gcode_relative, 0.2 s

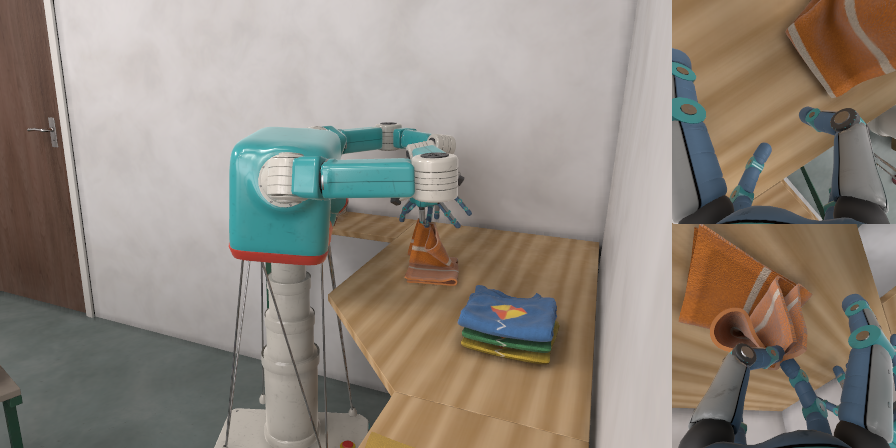R 389 33 141, 14 34 -93, 35 86 37, 0, tips 0 -8 121, 75 0 122, 0 4 119, -84 0 118. L 431 192 119, -3 -25 -97, -13 -96 26, 44, tips 0 29 123, 96 0 109, 0 -28 123, -92 0 112. Base. Camera 240 -1456 564, -7 96 -28, 100 7 0

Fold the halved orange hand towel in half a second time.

T1 G91 G1 X0.5 Y0.7 Z-0.4
T2 G91 G1 X0.0 Y0.0 Z0.0 A0.0 B0.0 C0.0 S44.3
